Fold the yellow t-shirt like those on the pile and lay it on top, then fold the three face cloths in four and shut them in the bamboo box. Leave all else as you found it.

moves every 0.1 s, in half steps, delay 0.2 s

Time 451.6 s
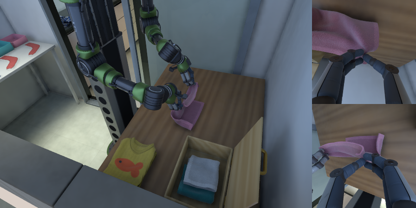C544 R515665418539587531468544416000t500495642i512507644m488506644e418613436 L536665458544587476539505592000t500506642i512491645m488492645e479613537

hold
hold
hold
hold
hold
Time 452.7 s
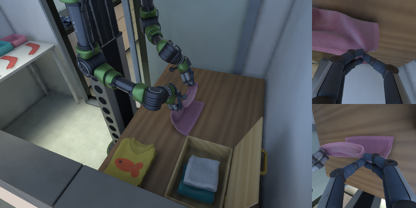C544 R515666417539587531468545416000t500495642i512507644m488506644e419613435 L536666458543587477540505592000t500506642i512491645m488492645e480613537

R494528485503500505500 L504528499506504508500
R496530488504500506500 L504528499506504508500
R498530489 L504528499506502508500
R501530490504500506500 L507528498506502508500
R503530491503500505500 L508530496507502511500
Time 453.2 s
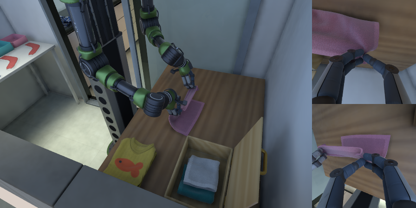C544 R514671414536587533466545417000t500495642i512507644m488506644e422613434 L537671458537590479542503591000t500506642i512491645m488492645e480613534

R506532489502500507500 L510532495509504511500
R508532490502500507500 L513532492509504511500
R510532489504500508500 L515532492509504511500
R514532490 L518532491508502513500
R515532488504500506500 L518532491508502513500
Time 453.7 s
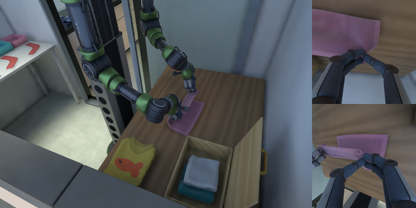C544 R515677412532588535465546418000t500495642i512507644m488506644e426614430 L539677457531594483543502590000t500506642i512491645m488492645e481614529

R514534490504500506500 L517532493508502513500
R514532490504502506500 L515532492507504511500
R513532492503502505500 L515532492507504511500
R513532494503502505500 L515532492507504511500
R511532493502502507500 L513532494507502511500
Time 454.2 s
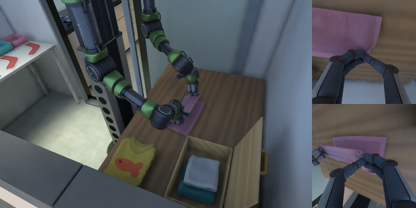C544 R517683410529588538463547420000t500495642i512506644m488506644e432614426 L542683455522597488545501589000t500506642i512491645m488492645e484614522

R511532493504502508500 L513530494507502511500
R511530493 L513530494507504511500
R510530495504502506500 L513528494507504511500
R510528495 L512528496507504511500
R508526496503500505500 L510526495505502510500
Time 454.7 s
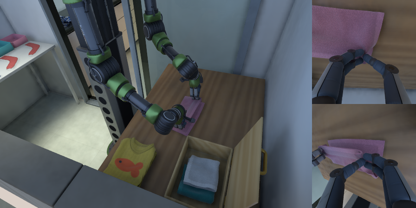C544 R520689409526588539460547421000t500495642i512506644m488506644e437614422 L544689454515599492547500588000t500506642i512491645m488492645e488614516

R508524494 L508526496504500508500
R506524496501500503500 L508524496504500506500
R506522496501500503500 L507524498503500505500
R505520497501500503500 L507522498503500505500
R505518497501500503500 L505518497503500505500
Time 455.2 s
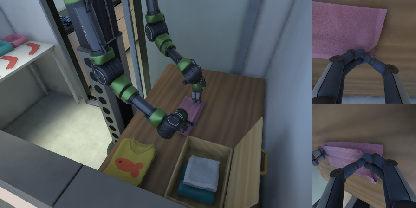C544 R522694408524588541459547422000t500495642i512506644m488506644e441613418 L546694453509599495548500588000t500506642i512491645m488492645e491613511

L503514499
hold
R500504500
hold
hold
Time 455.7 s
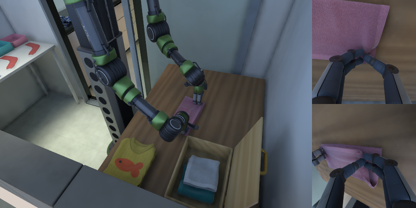C544 R522696407523588542458547423000t500495642i512506644m488506644e443613417 L547696453506600497548500588000t500506642i512491645m488492644e493612508

hold
R500502500 L502502501
R503502499 L503502499
R503502497 L505502497
R506502496 L505502497
R506502496 L505504497
R506502496 L504504499
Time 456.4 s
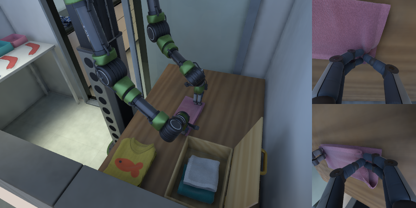C544 R523696407523588542458547423000t500495642i512506644m488506644e444613416 L548696452506600497548500588000t500506642i512491645m488492644e493612508

Rt500511495i500491496m500491496 Lt500488495i500511496m500510496
R501500498t500499500i500501500m500501500 L502500501t500501500i500501500m500500499
Rt500490503i500508502m500508502 Lt500509503i500495502m500494502
R496500499t500489503i500509502m500509502 Lt500510503i500493501m500493502
R496500499t500490503i500508502m500508502 Lt500509503i500493501m500493502
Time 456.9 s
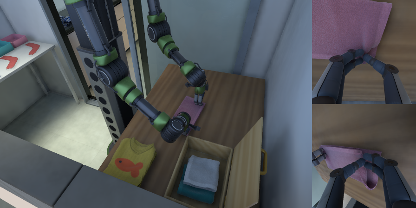C544 R524696406523588542458547423000t500494642i512508645m488507645e445612415 L548697452506600497548500588000t500507643i512491645m488491645e494612507

Rt500493502i500506501m500506501 Lt500506501i500494500m500494501
Rm500504500 Lt500504500
R498500499t500498500m500503500
hold
Rt500497500i500503500m500503500 Lt500503500i500497500m500497500
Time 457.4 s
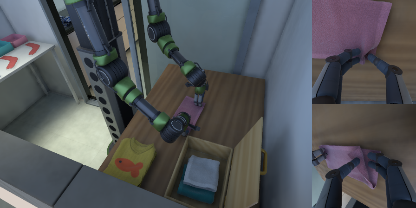C544 R524696406523588542458547423019t500481646i512517647m488517646e445612415 L548696452506600497548500588019t500518645i512483646m488483647e494612507

L499500502
Rt500498500
hold
Rt500498500i500502500m500502500 Lt500502500i500498500m500498500
R500500500
L498500499
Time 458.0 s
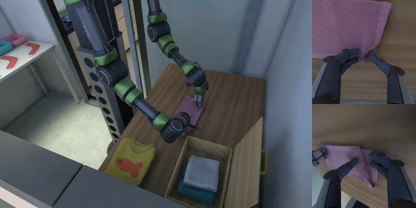C544 R523696406523588542458547423025t500478646i512521647m488520646e445612415 L549696452506600497548500588025t500522645i512479646m488479647e494612507

hold
R498500499m500501500
R495494496 L499494502
R492486491t500499500i500501500m500501500 L499486502i500499500m500499500
R491480489 L499480504499500497500
R493478489i500501500m500501500 L499476504
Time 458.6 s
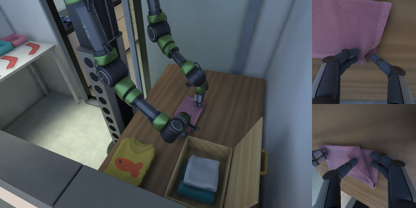C544 R523695405523588542458547423028t500477646i512522647m488522647e445613416 L549696452506600497548500588028t500523645i512478646m488478647e494612508

R494478492 L499476504499500497500
R496478494t500499500i500501500m500501500 L501476504499500497500t500501500
R495476496 L501476504497500497500
R496476499t500498500i500502500m500502500 L502474507497498495500t500502500i500499500m500499499
R497476501497500503500 L501474511496490494500t500501500m500499500
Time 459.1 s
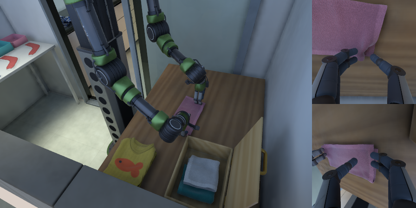C544 R522691403523588541458547423031t500476646i512523647m488523647e443613417 L549691452508600496548500588029t500524645i512477646m488477647e492613510

R499474504492500504500t500497500i500503500m500503500 L504472514492482493500t500502500i500498500m500498500
R499472508489500507500 L506472521488474492500
R500470513487500506500t500497500i500503500m500503500 L509470530486470491500t500502500i500498500m500498500
R499470516487500506500 L512470540486468491500m500498500
R498470518487500506500t500498500i500502500m500502500 L512468544486468491500t500502500i500498500m500498500
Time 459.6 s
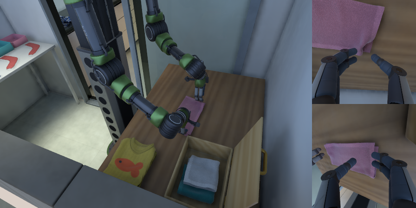C544 R522686404520590538457543421037t500472646i512526647m488526647e440613420 L550686454512599492540502592033t500526646i512475646m488476647e490614514

R499470521487500506500m500502500 L515470549487468489500m500498500
R499474523487500506500t500498500i500503500m500503500 L516470552487468489500t500502500i500498500m500498500
R501480523487500506500m500502500 L516472554487468489500
R501486523489500507500t500498500m500502500 L515474556486468491500t500502500i500498500m500498500
R501492523489500507500 L516476554486468491500i500498500
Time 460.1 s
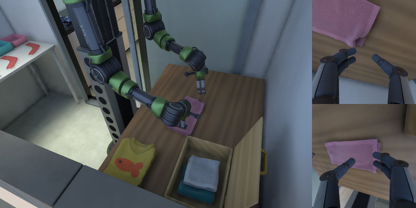C544 R522680407516594530455534417043t500470646i512529647m488530647e435614423 L553679463521597486520509598038t500529646i512473647m488473647e485614522

R502496524489500507500t500498500i500501500 L514480551488468492500t500502500i500497500m500498500
R502500526487500506500m500501500 L514484545487468494500i500498500
R501500528487500506500i500502500m500502500 L513488542487470496500t500502500i500498500m500497500
R502500530488500504500 L512488540484470497500m500498500
R504500531490500505500t500498500 L511488542484470497500t500502500i500498500m500497500
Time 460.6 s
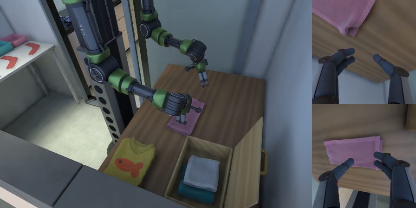C544 R522679411512597523454526415047t500467646i512531647m488531647e433614425 L556675472529594483499518598043t500531646i512470647m488471647e480614527

R504502533490500505500 L511490542484470499500t500502500i500498500
R504502533489500507500i500502500m500501500 L512490540485470499500t500503500i500497500m500498500
R505502535489500507500 L510492539485470501500t500502500
R505502535487500506500t500499500m500502500 L511492537485470499500t500502500i500497500m500498500
R506504538488500504500 L510492539485470499500i500498500
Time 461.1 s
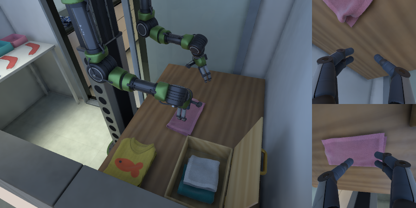C544 R523679417508598515453517414050t500466646i512533647m488533647e432614426 L559672480534592480481528594049t500534646i512467647m488468647e476614530

R506502540488500504500t500498500i500501500m500502500 L510492539484470499500t500502500i500498500m500497500
R507504542490500505500 L510494539484470499500t500502500
R507504542489500507500i500502500m500502500 L511496537484470499500t500503500i500498500m500497500
R508504545489500507500 L511496537485470499500i500498500
R510504546489500507500t500499500 L509498537485470501500t500503500i500497500m500498500
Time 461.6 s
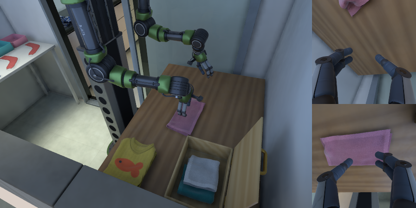C544 R524679424504600508452509412053t500464646i512534647m488535647e431614426 L561671487538589477463538585054t500536646i512465646m488465647e472613530

R509504547490500505500m500501500 L509498537485470501500t500502500m500498500
R508506545490500505500 L507500534485472499500
R506504534 L506500525490480499500
hold
R501502509
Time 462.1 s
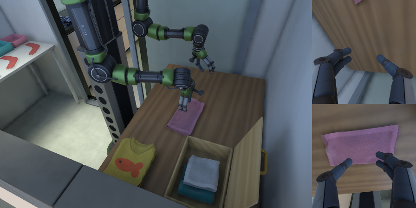C544 R526680433500600500452500412055t500463646i512536647m488536647e433614426 L563670494543587476447545572060t500539645i512462646m488462647e469613530

L499502502498498499500
hold
hold
R499516502
R501528504
